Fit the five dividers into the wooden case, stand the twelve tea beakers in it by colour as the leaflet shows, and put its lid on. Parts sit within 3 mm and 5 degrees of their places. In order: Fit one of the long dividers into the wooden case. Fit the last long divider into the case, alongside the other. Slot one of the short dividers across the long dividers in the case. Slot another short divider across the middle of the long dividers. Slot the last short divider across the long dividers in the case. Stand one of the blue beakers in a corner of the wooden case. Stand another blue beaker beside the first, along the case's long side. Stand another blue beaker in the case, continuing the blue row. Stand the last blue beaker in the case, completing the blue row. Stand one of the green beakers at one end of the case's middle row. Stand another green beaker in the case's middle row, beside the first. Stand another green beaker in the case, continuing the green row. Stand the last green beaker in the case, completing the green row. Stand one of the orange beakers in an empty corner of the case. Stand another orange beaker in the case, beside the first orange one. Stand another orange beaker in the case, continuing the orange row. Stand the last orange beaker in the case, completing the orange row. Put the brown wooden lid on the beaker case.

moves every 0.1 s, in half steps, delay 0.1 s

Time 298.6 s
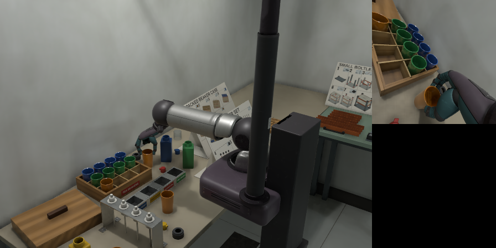C525 R453733666500600500401500513046t515515624i524576626m506576625r490541558l479540553e481646585

R500408494r499501499l500501499e488454484
R494386484e482442470
R486378469500498500500
R475386449500496500500r500502499l500500499
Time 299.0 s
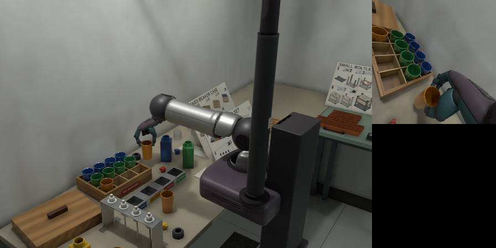C525 R452719664500600501401500513046t515515624i524576626m506576625r490542557l478542552e479639582

R467400428498492499500
R459418411498490499500
R451434398498488499500
R446452391500486500500e472462409
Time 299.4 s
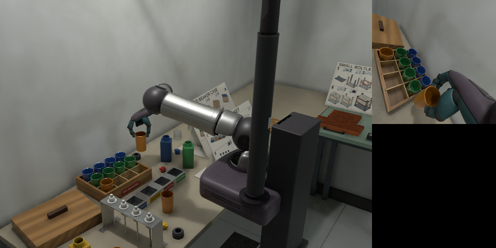C525 R446702652500600500400500509046t515515624i524576626m506576625r490543556l478541551e474628571

R445466388500484500500e476472405
R444478384500484500500e479480408
R444488384498484499500e483484408
R446498386498484499500
